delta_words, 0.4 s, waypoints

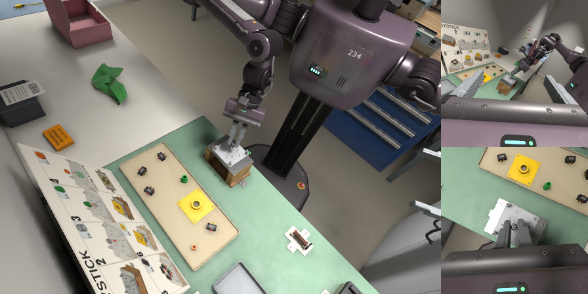R 133 620 479, -16 88 -44, -94 0 34, 12. L 484 413 267, -92 7 39, 35 -28 89, 110. Base. Camera 756, 12 80 59, 99 -15 0

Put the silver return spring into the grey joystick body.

R down 9 away 1 close 3 L right 0 tipaway 0 B500500500
